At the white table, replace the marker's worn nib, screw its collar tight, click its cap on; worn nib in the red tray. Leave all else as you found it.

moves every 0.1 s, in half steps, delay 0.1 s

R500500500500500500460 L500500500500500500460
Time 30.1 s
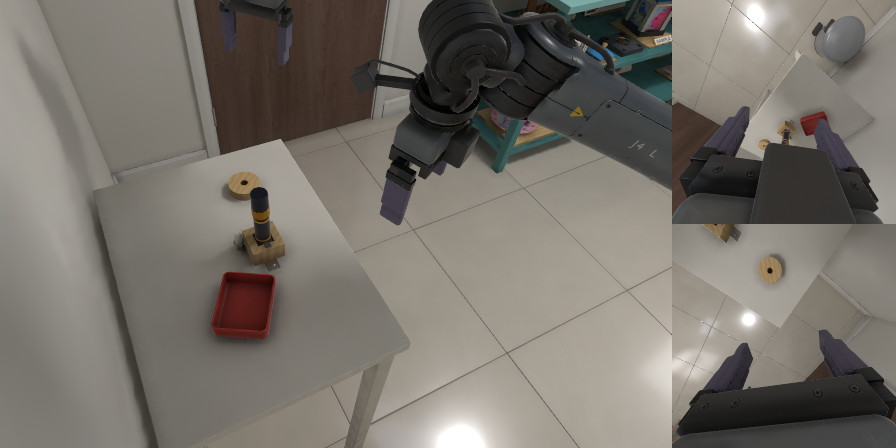C550 R471620452495600497405496530094e527525498 L532607356498600508441505419094e616581333

R503500493498512499460 L501502498499506502500
R510502483497530501460 L504504497498518504500
R519504474496544500500 L506506496498526504500
R523504469496554500469 L507508494499532506500
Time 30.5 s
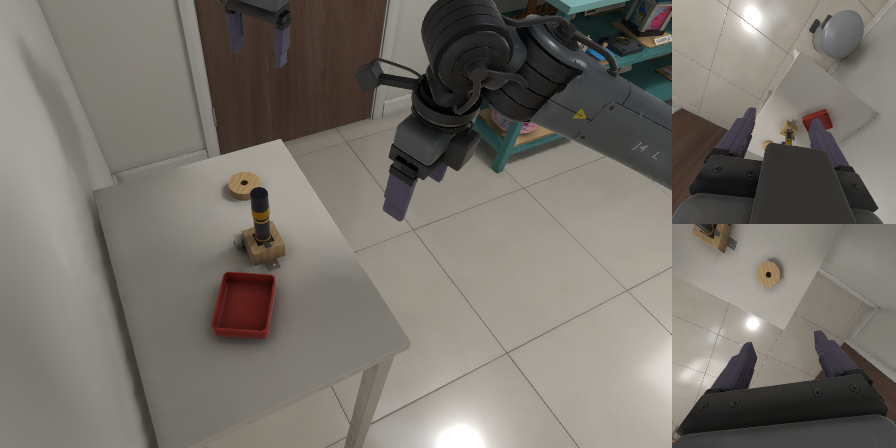C550 R474620448494600496413497549067e527526498 L533608355497600507432503427063e618582333

R524504463494564499500 L506508492498538508500
R528506458492570498500 L506510492497542507500
R531506457492578498500 L508510493497544507500
R531504453489584499500 L509512491496548509500
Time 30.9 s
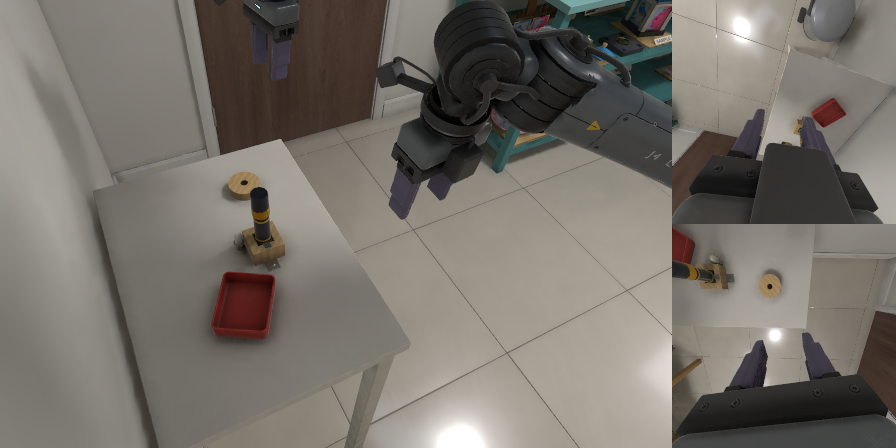C550 R479621439492600495450501587051e528529497 L535610354493600507413498452054e623583335

R535506448488590497500 L510512489494552508500
R538508447488594497500 L511512492494554508500
R537508444486598496500 L509512491493556510500
R540508443485602495500 L510514489493558510500
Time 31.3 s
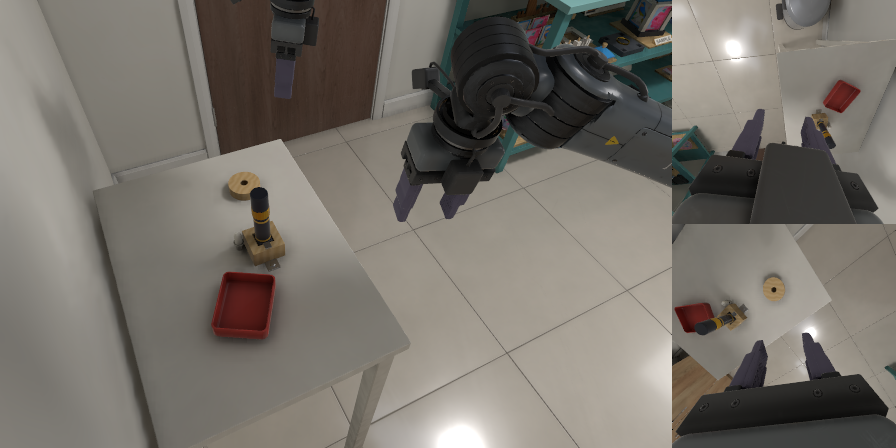C550 R489623426489599491529512595051e529534495 L537613351488599506401488497054e629584336

R541508442486602493500 L510514487491560509500
R540506439484604492500 L511514490490562511500
R540506439482606492500 L511514490490560511500
R541508442480606491500 L511514490489560510500
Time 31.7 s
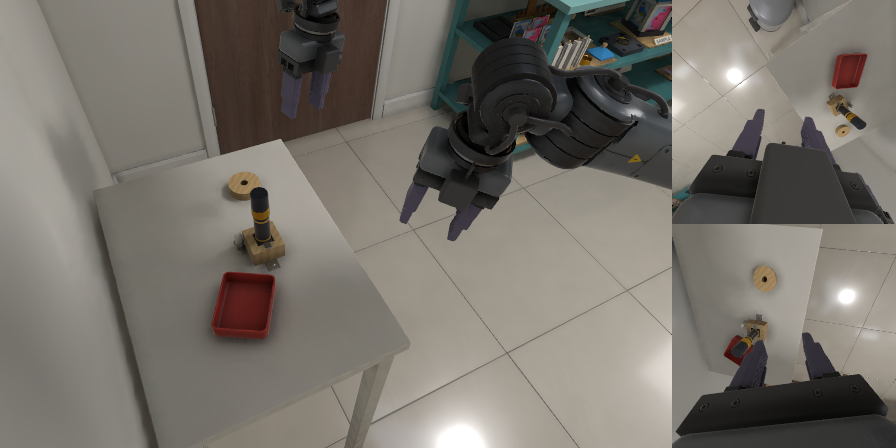C550 R498625413486598488588518544051e531543490 L539616349483598505412482543054e635585338

R541508442480604491500 L510514487487560509500
R541506442481602489500 L510514489487560509500
R541506442481600489500 L510512489488558507500
R537506444479598488500e503528466 L511512490488556507500
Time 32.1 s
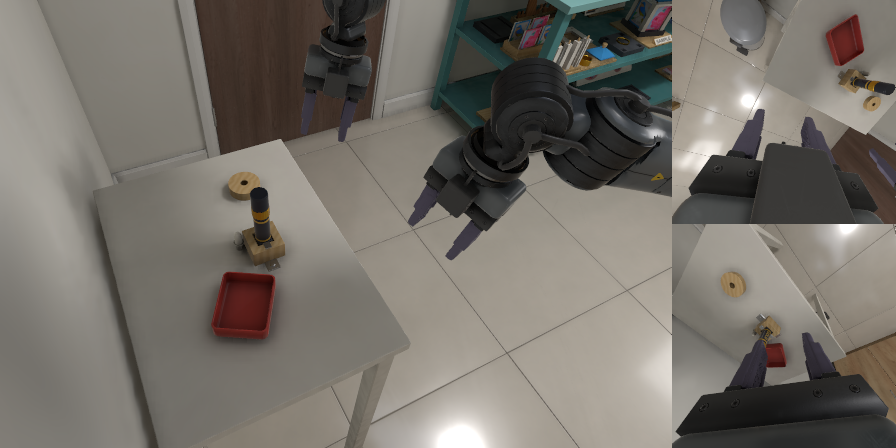C550 R506626400483597485594511467051e533553483 L542619346479598504442484579054e641585338

R536508446479594488500e499522469 L510512489487554509500
R533506449481588489500 L509512491486550507500
R534506452482582487500 L509510491486548507500
R530504454482578487500 L508510493488544507500
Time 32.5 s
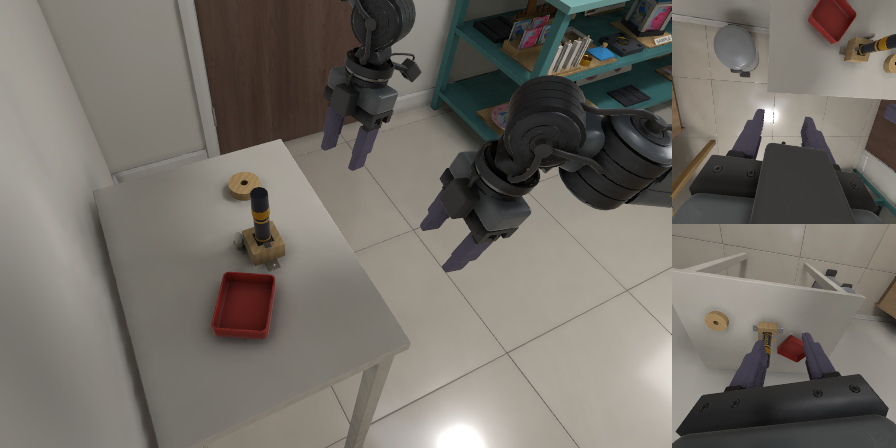C550 R513627390481597483560497420051e535560476 L543622344475597503473490596054e645585337

R529504461483572490500 L508510493489540506500
R526504464485564491500 L506508492489536504500
R522504468486554491500 L505506494491532505500
R517504473488546492500 L504506495492528503500
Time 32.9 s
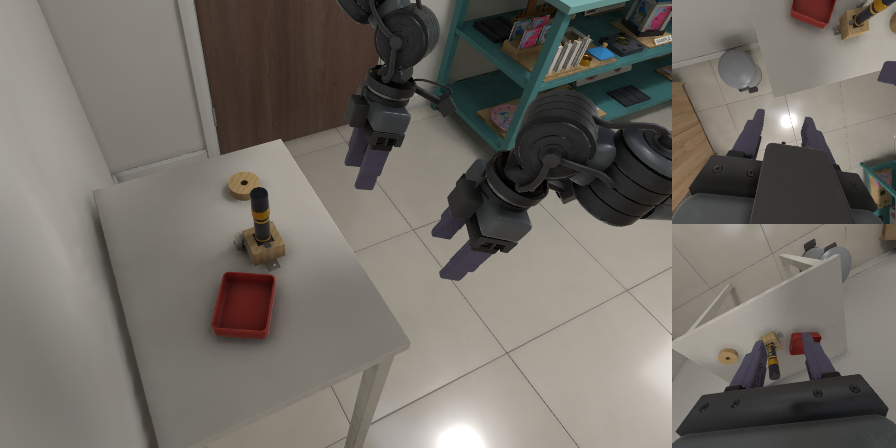C550 R519628381479596481510482402051e541567469 L545624343471596503504498600054e648585335

R513502482491530496500 L504506497495518502500
R505500494496512498500
hold
R497500501500500500500
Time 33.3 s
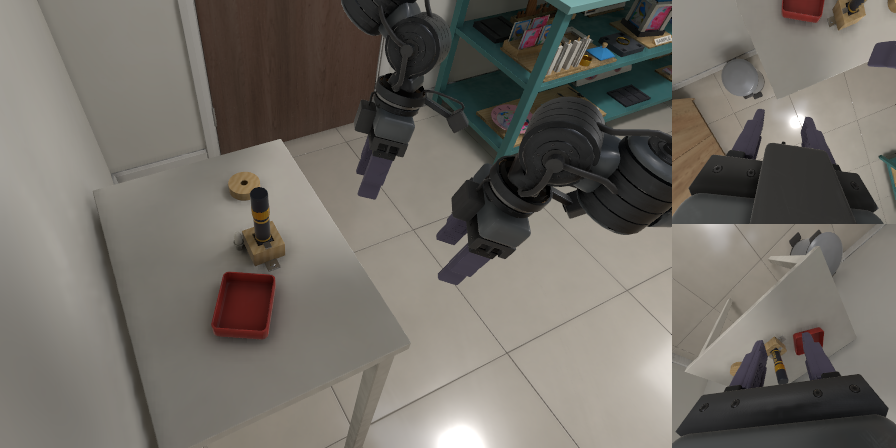C550 R520629379479596480500479402051e543569467 L545624342471596503510500600054e648585334

hold
R500500500 B504498496
B513493485
B525486471
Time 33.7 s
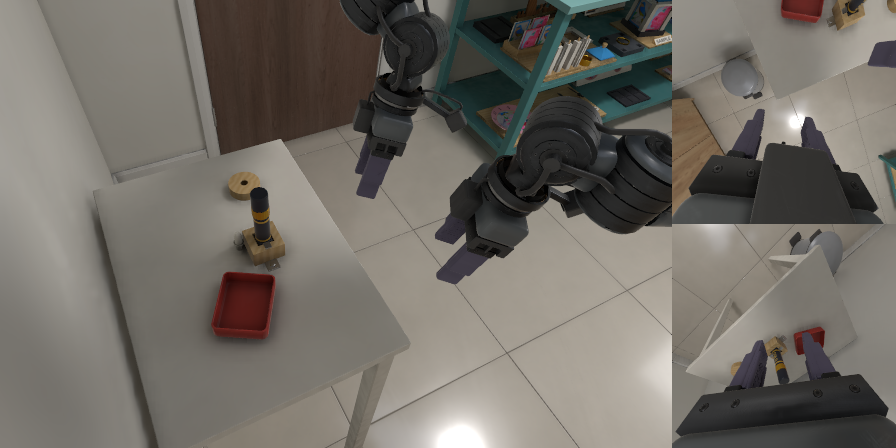C550 R518629381479596480498479402051e542569469 L543624344471596503511500599054e645585334

B536479458
L495498502 B544474449
B549471444
B550469442
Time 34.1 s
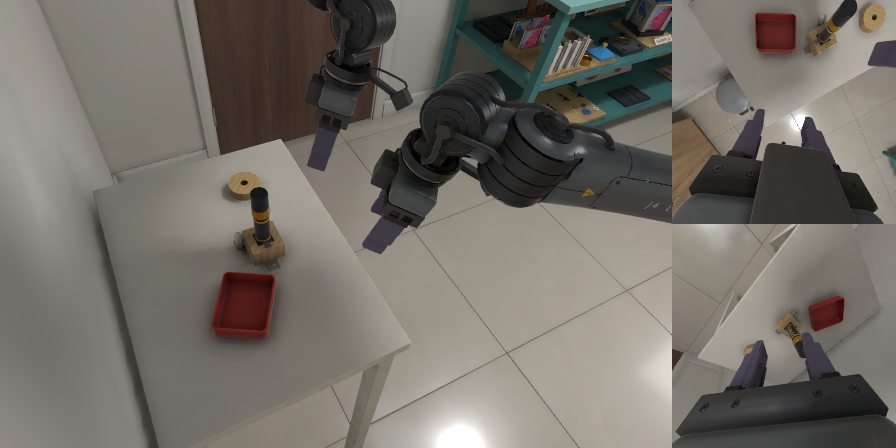C550 R496629399476596484484479404051e532569482 L514624358472596508526500597054e615585333

B548470444
B542474449
B534480458
B524486471
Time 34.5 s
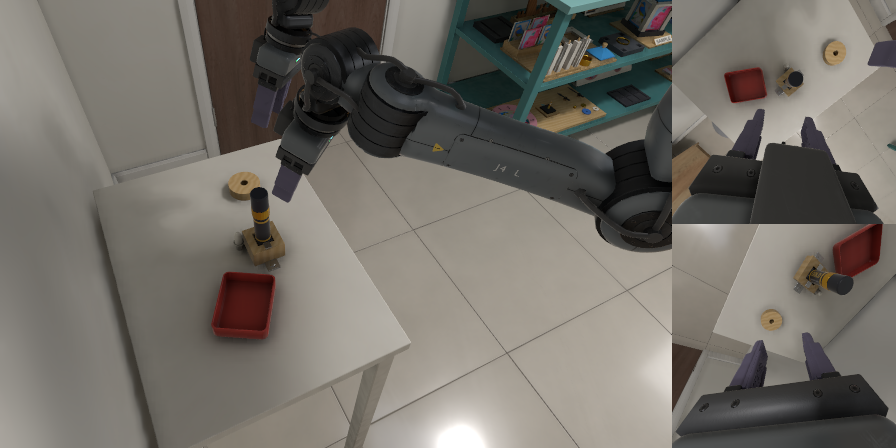C550 R475628421473596488469479407051e526569497 L487624379473596512541500591054e583585338

B512493486
hold
hold
hold
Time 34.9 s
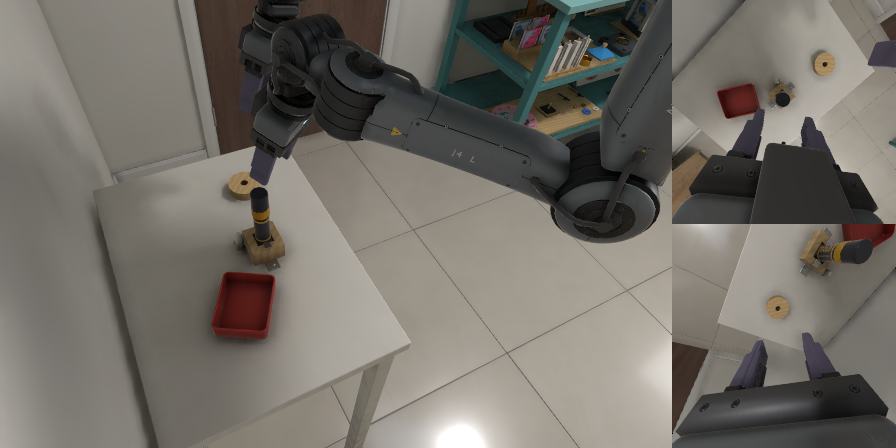C550 R473629425473596488466479408051e525569500 L485624382474596513543500590054e578585339

hold
hold
hold
L492522503500500500490
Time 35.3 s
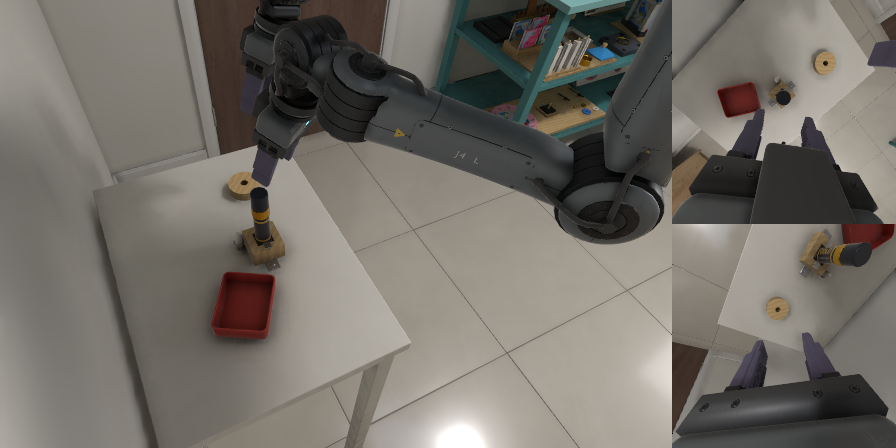C550 R473629425473596488466479408051e525569500 L484624382474596513543500590054e579585339

L484546506
L475564506
L472574507
L476566509
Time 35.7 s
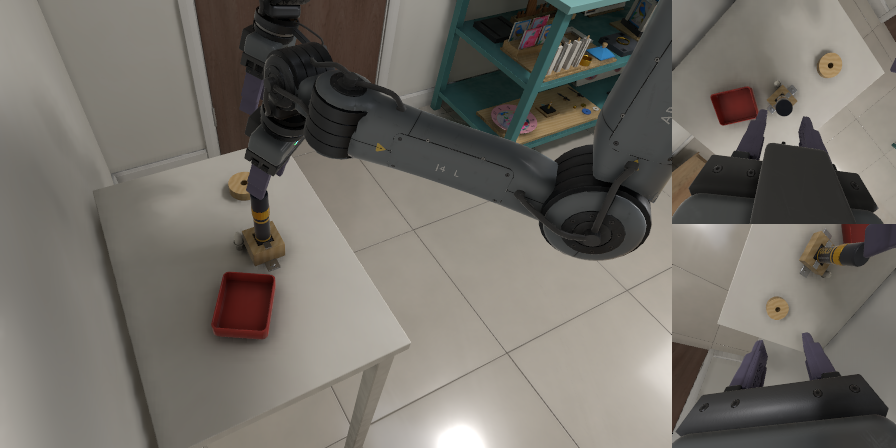C550 R473629425473596488466479408051e525569500 L479637383474596512543500590044e571585332

L483552508500498500500
L491538505
L494524504
L497512501
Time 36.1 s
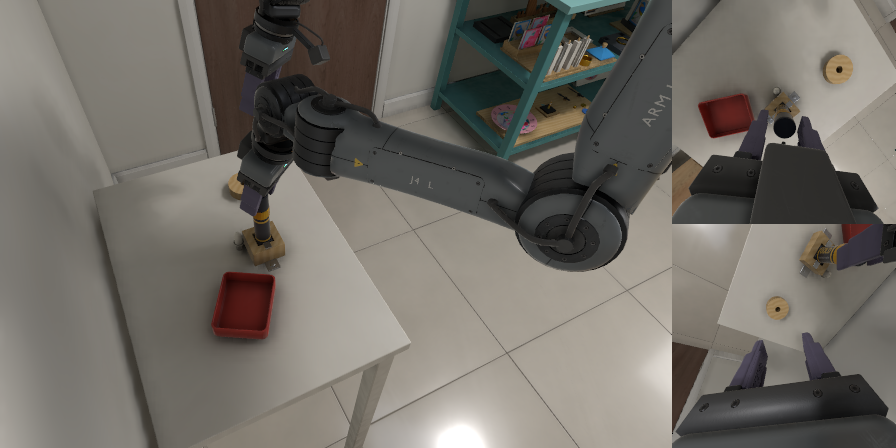C550 R473629425473596488466479408051e525569500 L477647384474596512542500591044e566585329

hold
L500500500
L500500500500500500460
L500500500500500500460
L500500500500500500460
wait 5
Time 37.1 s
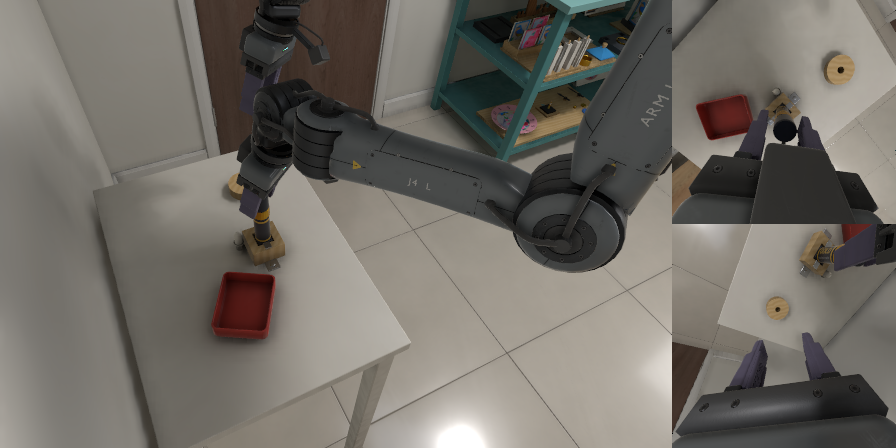C550 R473629425473596488466479408051e525569500 L477647384474596512542500591040e566585329

L500500500500500500460
hold
hold
hold
L498484499
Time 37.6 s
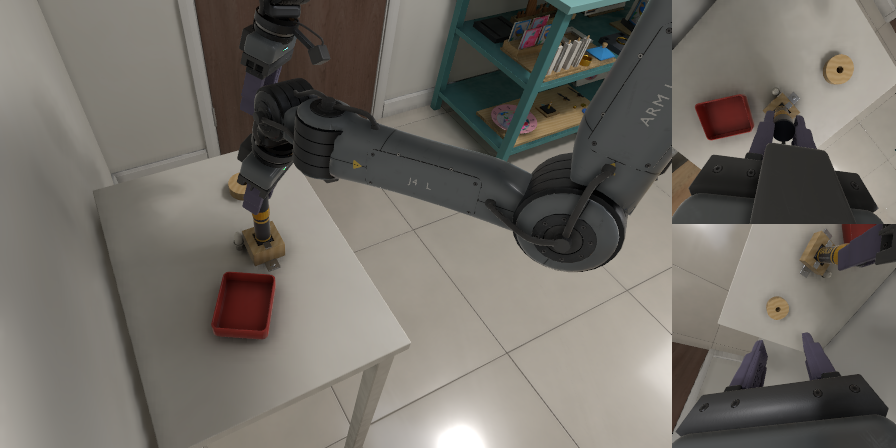C550 R473629425473596488466480408051e525569500 L477647385474596512542500591028e566585329

L498468499
L499456497
L501464498
L510466489500498500500
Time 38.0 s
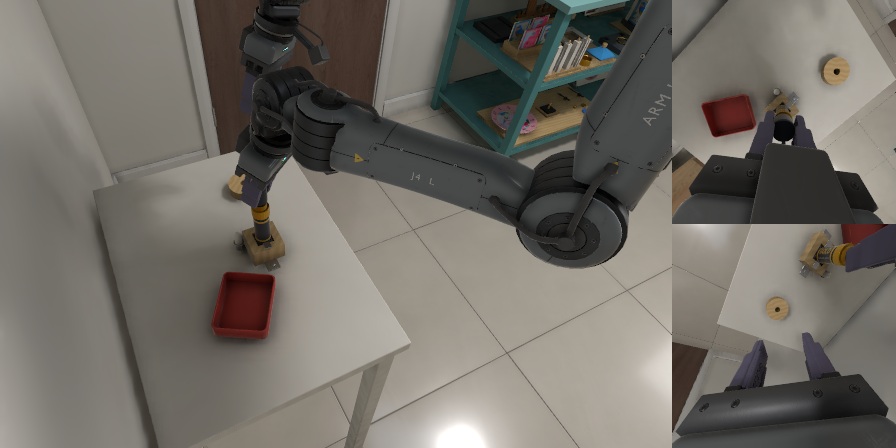C550 R473628425473596488466479408051e525569500 L477641384474596512542500591028e568585332

L514468480500496500500
R501500498e526520483 L510482483500496500500
Re549538466
Re559544455
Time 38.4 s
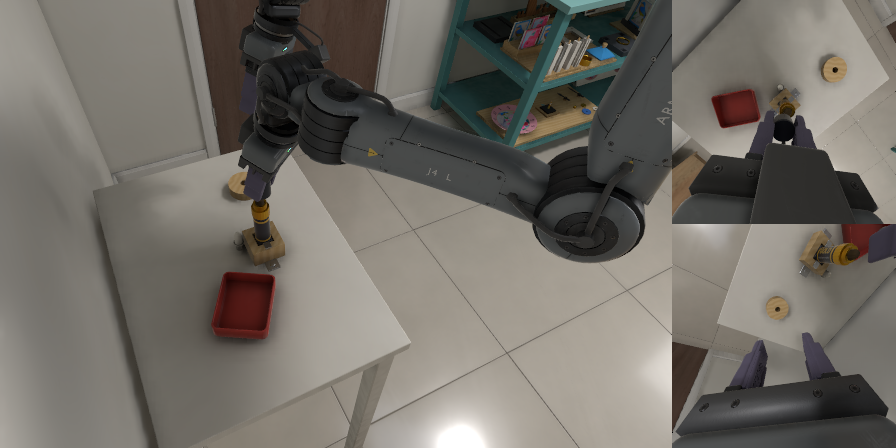C550 R473628425473596488466479408051e530573496 L479635381473596512540500592028e572585333

Re557540449
Re557536445
Re558532441
Re557526440
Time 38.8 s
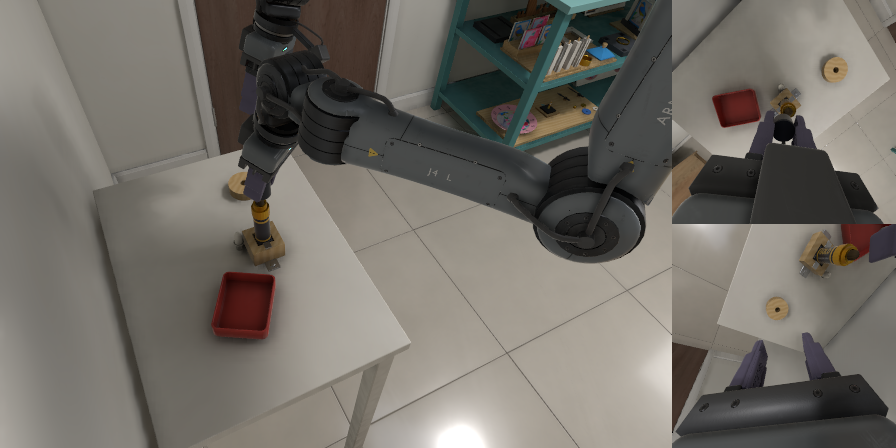C550 R473628425473596488466479408051e543581484 L479635381473596512540500592028e571585333

Re552520445
Re549516452
Re545510461
Re541506473
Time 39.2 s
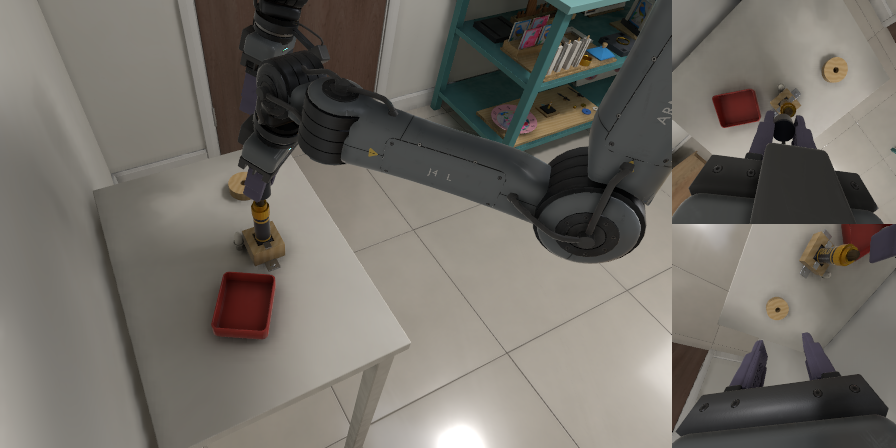C550 R473629425474596488466479408051e553585473 L479635381473596512540500592028e571585333

Re537504482
Re532502488
Re529500496
Re527500499
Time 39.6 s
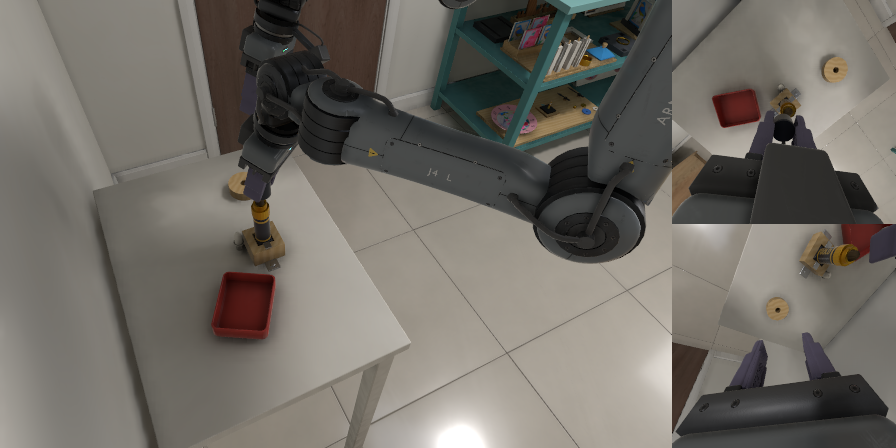C550 R473629425474596488466480408051e561585468 L479635381473596512540500592028e571585333

Re524498500
R500500496500504500497 L506506492500498500500
R500502480499516497500 L523528465500492500500
R503506461499530493500 L540548437500486500500
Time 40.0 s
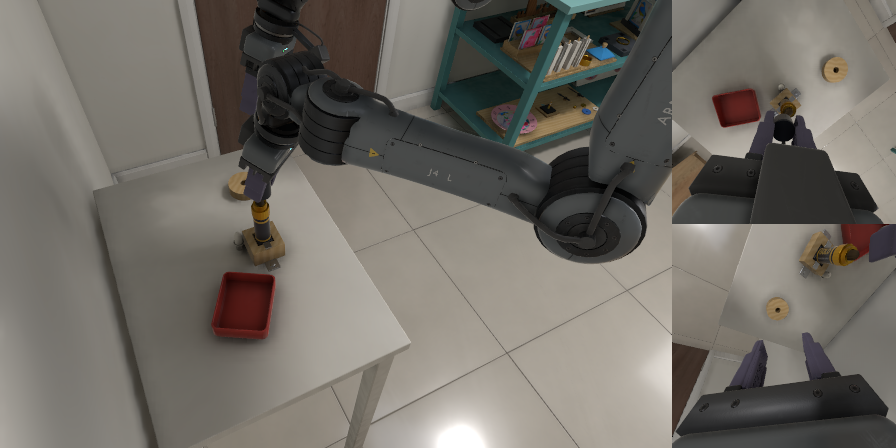C550 R473629424474596489463480409051e563585469 L480637380473596512539500592028e574585330

R507508442497544488500 L546556426500484500500
R508508431499554484500 L544558430499484502500
R507508428499558484500 L542562434499484502500
R509510425497560483500 L540568437500484500500
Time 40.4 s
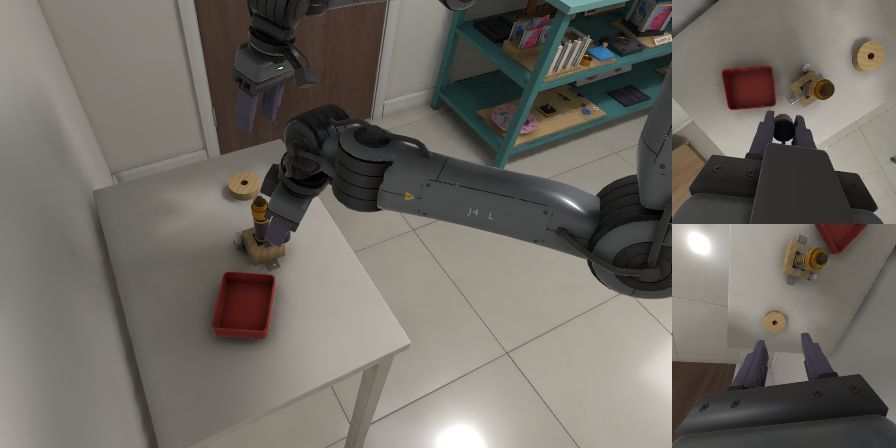C550 R474631409482598497428485432048e554585465 L490651363471596507526500597028e584582316

R511510425497560483500 L537574444501486498500
R509510425496558485500 L527574455500490500500
R506512426498558486500 L517568473500494500500
R507520433498552486500 L508558488e486502496
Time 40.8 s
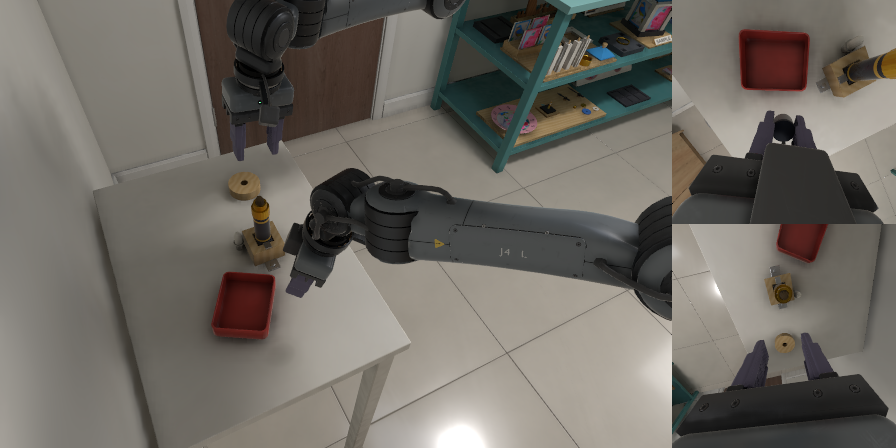C550 R477633392494600501404494472048e546584453 L497667353471596505518500598028e587580312

R506532450499540488500 L501542498
R505540467499526493500 L500524500
R502534486 L502510501
R502522496
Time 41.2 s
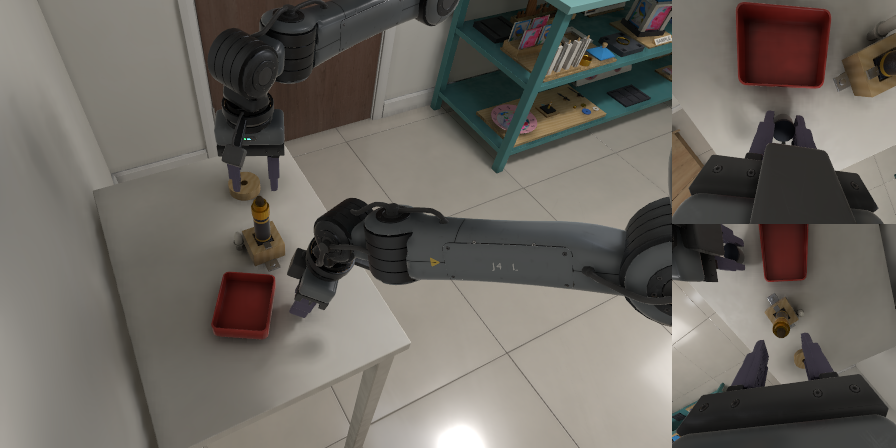C550 R477640384500600501400500493048e542583447 L497673352472596505518500598028e584580313

hold
R499502502
hold
hold
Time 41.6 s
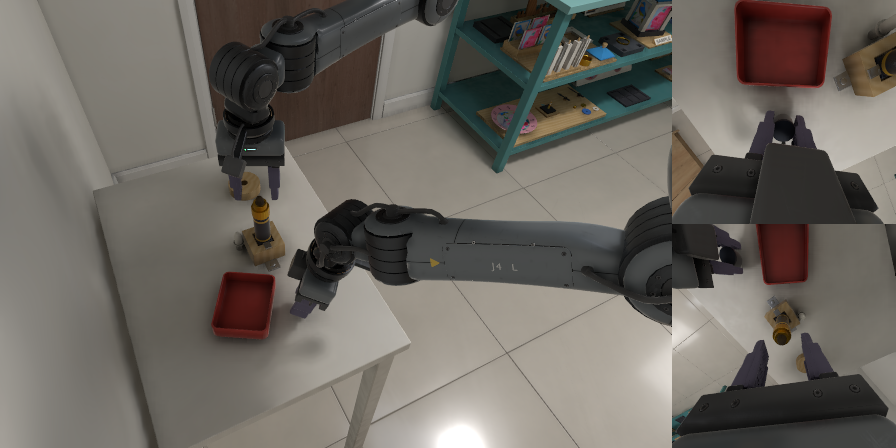C550 R477642384500600500400500493048e542583447 L497673352472596505518500598028e584580312

hold
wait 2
R503518499500500500493 L499510502
R505536498 L500518504
R504544500498502499500 L500518504
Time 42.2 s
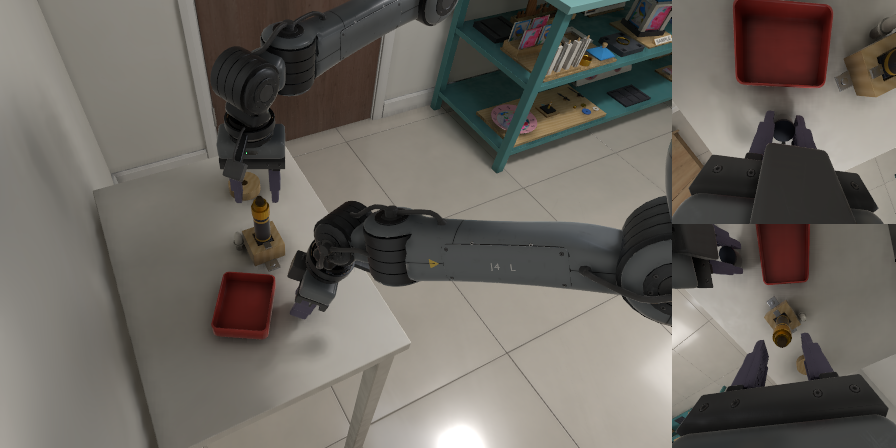C550 R478646384500600500400500493044e542583447 L497676353472596505518500598028e584581313

R503540499 L498514504
R503530499
R500518500 L500502500499498497500
R499508502
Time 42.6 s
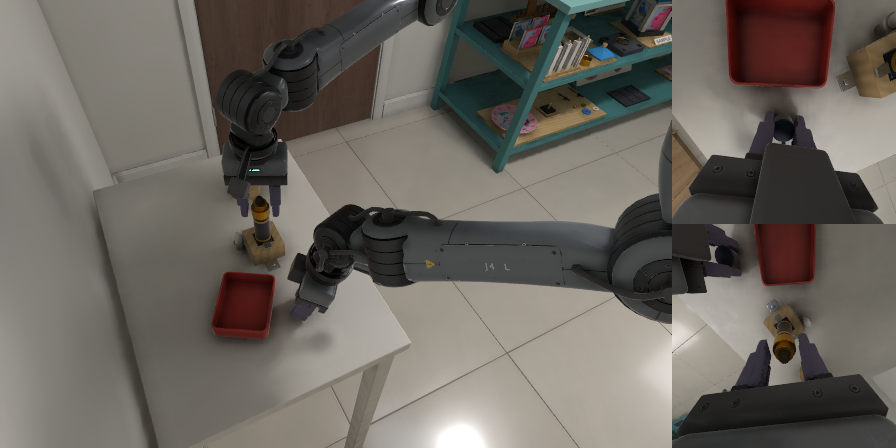C550 R478653384500600500400500494041e542583447 L497677353472596505517500599028e583581314

L500502500500500500500
R500500500
R500500500500500500460 L502502501500500500522
hold
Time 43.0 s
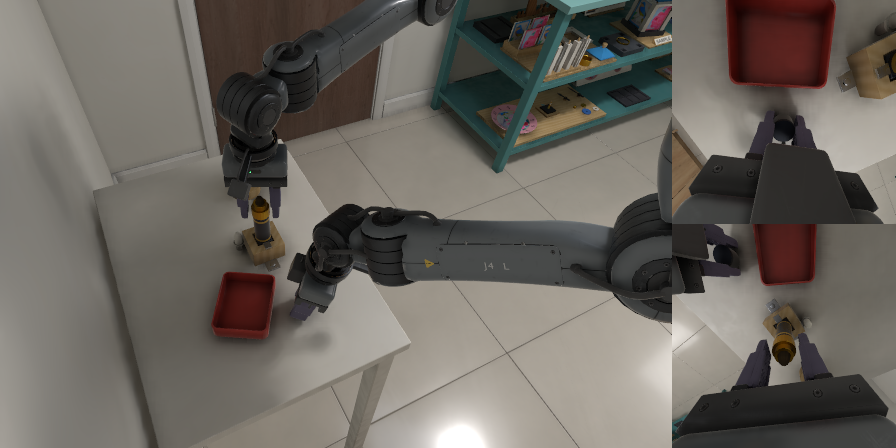C550 R478653384500600499400500494041e542583447 L497677353472596505517500599028e583581314

hold
hold
hold
hold
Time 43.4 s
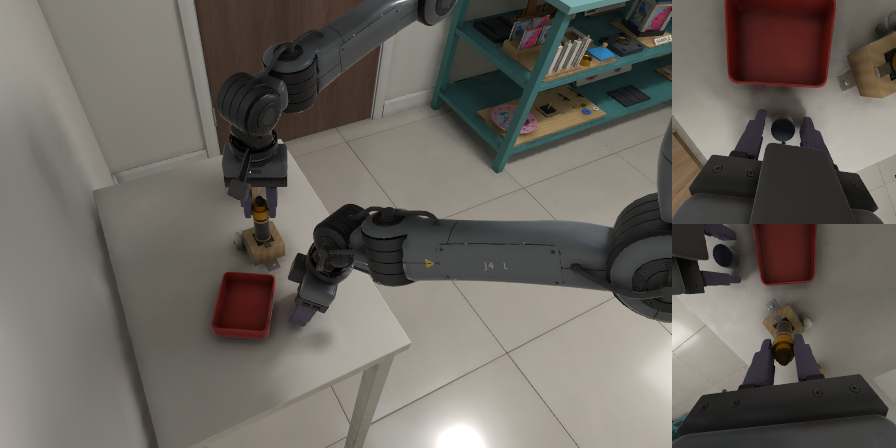C550 R478653384500600500400500494029e542583447 L497677353472596505517500599050e583581314

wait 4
R501500498
hold
hold
R501498498499452502500 L505482498
R501498498499406502500 L511460496500500500486
R501498498499392502500 L516440490
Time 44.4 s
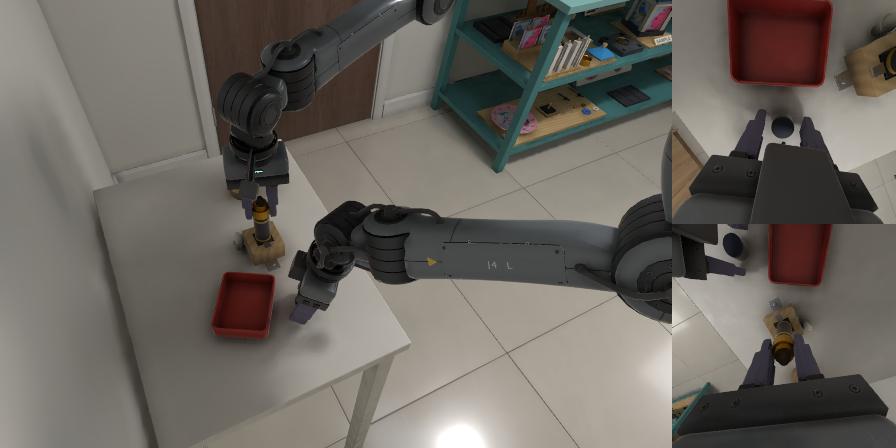C550 R478653384500600500409500459029e540583448 L498673353472596505517500599050e585580313

R503498499499392502500 L519428487
R502498501499392502500e470494508 L516432485
R502498501499392502500 L512446488
R502498501499392502500 L507462490
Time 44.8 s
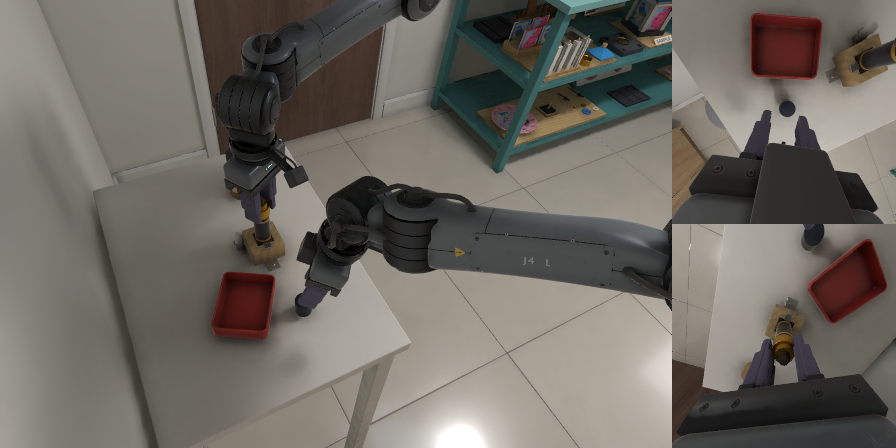C550 R478653384501600500469500405029e534581449 L501659350472596505517500599036e593577309

R502498501499392502500 L504476495
R500498500499392502500 L503490499
R500498500500392500500
R500498500500392500500e446478508
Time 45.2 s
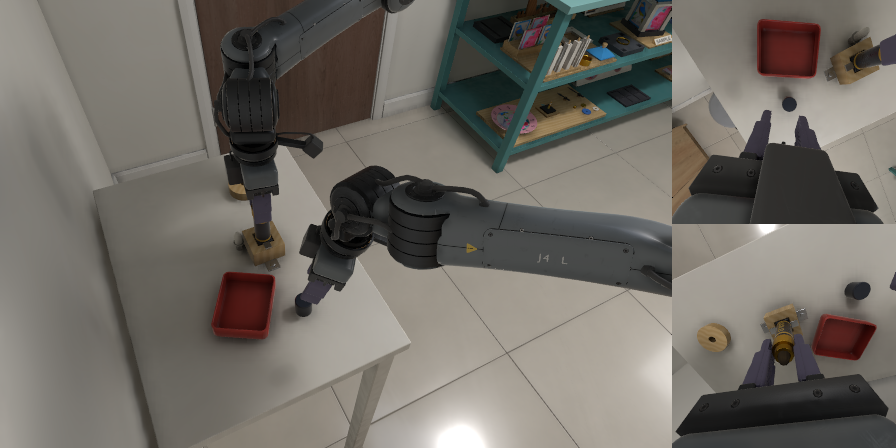C550 R478653384500600500550500413029e525578450 L502655349472596505517500599036e594577309

R500498500500392500500
R500498500500392500500
R500498500500392500500
R500498500500392500500
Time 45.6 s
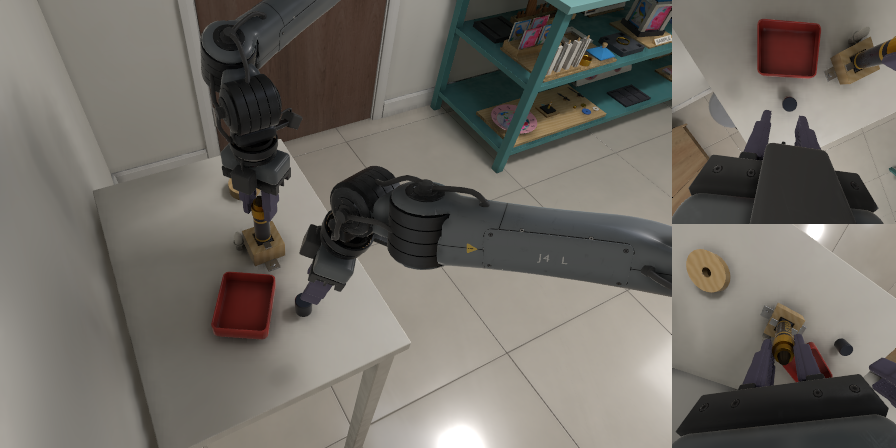C550 R478653384500600500598500479029e513572451 L502655350472596505517500599036e594577309

R500498500500392500500
R500496500500392500500
R500496500500392500500
R498496499500392500500
